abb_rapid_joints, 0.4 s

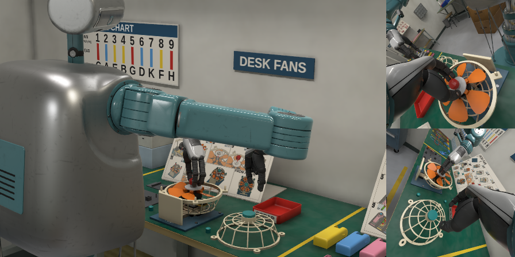R joints 83 64 -86 106 96 -49 -25, 472 -236 968, 0 -1 -100, 48 88 0, 31, tips 15 15 124, 15 79 126, 6 44 74. L joints 82 15 -89 64 115 -68 -74, 490 10 914, 0 0 -100, 40 91 0, 35, tips 15 -21 124, 24 -71 125, 7 -72 125. Torso joints 332. Base. Camera -754 -1112 1478, 72 65 -23, 67 -74 1
T_ROB_R: MoveAbsJ [82.5,64.2,-85.8,106.5,96.4,-49.5,-24.8], vmax, fine, tool0;
T_ROB_R: g_MoveTo 31.3;
T_ROB_R: Set_thumb [14.8,14.7,124.4];
T_ROB_R: Set_index [15.0,78.5,125.7];
T_ROB_R: Set_middle [6.2,43.6,74.2];
T_ROB_L: MoveAbsJ [81.6,14.9,-89.2,63.8,114.5,-67.7,-74.1], vmax, fine, tool0;
T_ROB_L: g_MoveTo 35.1;
T_ROB_L: Set_thumb [15.4,-21.4,124.0];
T_ROB_L: Set_index [23.8,-71.4,125.3];
T_ROB_L: Set_middle [6.8,-71.6,125.2];
Set_torso [332.3];
Set_base [0.0,0.0,0.0];

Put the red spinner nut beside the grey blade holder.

T_ROB_R: MoveAbsJ [82.5,64.2,-85.8,106.4,96.5,-49.5,-24.9], vmax, fine, tool0;
T_ROB_R: g_MoveTo 30.8;
T_ROB_R: Set_thumb [14.0,14.4,124.4];
T_ROB_R: Set_index [15.9,78.9,125.8];
T_ROB_R: Set_middle [6.2,43.7,74.3];
T_ROB_L: MoveAbsJ [82.0,2.9,-87.6,43.4,115.9,-86.7,-100.4], vmax, fine, tool0;
T_ROB_L: g_MoveTo 35.2;
T_ROB_L: Set_thumb [15.1,-20.9,123.9];
Set_base [0.0,0.1,0.0];
